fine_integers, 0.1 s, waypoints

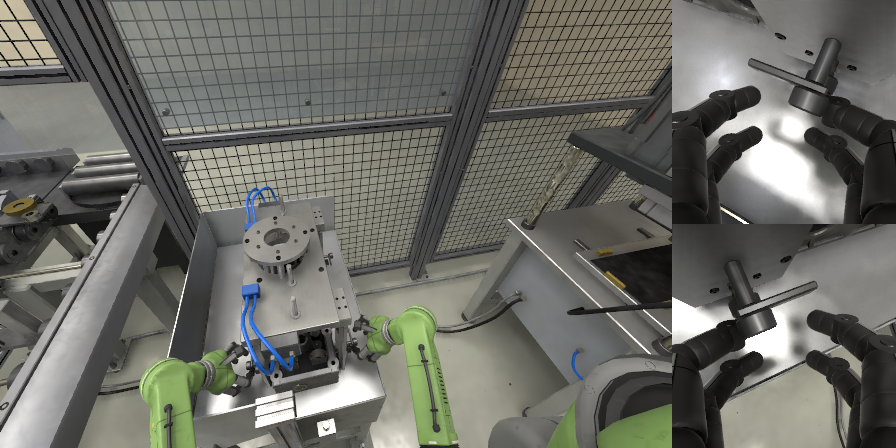R 454 -152 13, 34 37 -86, 92 -33 23, 34, tips 18 -25 146, 18 26 146, -18 26 146, -18 -26 146. L 441 182 13, 37 -34 -86, -89 -39 -23, 33, tips 17 23 145, 18 -26 146, -18 -26 146, -18 26 147. Base. Head -11 42. Camera 113 -15 798, 73 -14 -67, -18 -98 0
45382,-15181,1256,-23553,-17649,-7876,3425,1770,-2469,14598,1842,2556,14631,-1842,2618,14624,-1842,-2612,14645,44146,18223,1256,24351,-16938,7995,3311,1733,2330,14534,1842,-2581,14642,-1842,-2592,14615,-1842,2583,14676,0,0,0,-1846,7346

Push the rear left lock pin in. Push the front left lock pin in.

45387,-15878,1501,-23709,-17606,-7941,3741,1824,-2624,14667,1842,2585,14607,-1842,2642,14629,-1842,-2581,14608,44131,18855,1597,24436,-16946,8042,3821,1907,2824,14691,1842,-2629,14663,-1842,-2576,14624,-1842,2553,14682,-64,-42,-5,-1989,7387
